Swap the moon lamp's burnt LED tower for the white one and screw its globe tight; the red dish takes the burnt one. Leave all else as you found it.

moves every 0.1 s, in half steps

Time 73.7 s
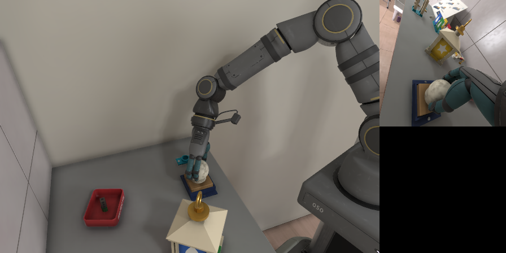C535 R506627384500600500452500412049t513508605i518569605m503570605e579535401

R500500500500628500500
R500500502500628500500
R500500502502626500500
R500500502502618500500
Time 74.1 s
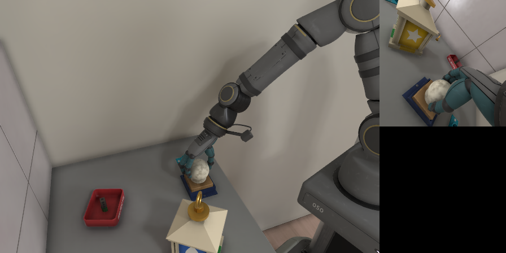C535 R506628384501600499408500462049t513508605i518569605m503570605e586527392

R500500502502606502500
R498498502502598502500
R496496503502596502500e484484405
R496496503502598502500
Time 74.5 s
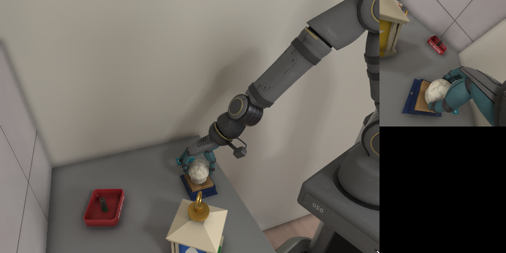C535 R506628384500600500401500515049t513509605i518570605m503570605e584523378

R498496502500608502500
R500500502500616500500t499521497i500487499
R502500500500622498500
R502500498500626498500
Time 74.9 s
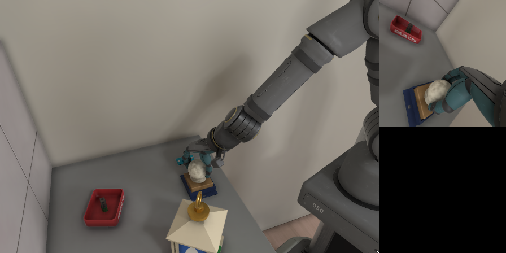C535 R505628384499600500426500567049t512508605i518569605m503570605e580524372

R502500498500626498500
R502500498502628498500
R502500498502628498500
R502500500502628498500
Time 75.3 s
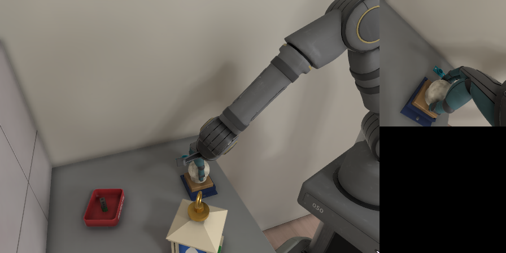C535 R505628384500600499485500599049t511508605i518569605m503570605e570529371

R502500500502626500500
R502500500500624500500
R502500500500610500500
R502500500500592498500t502521497i499488499
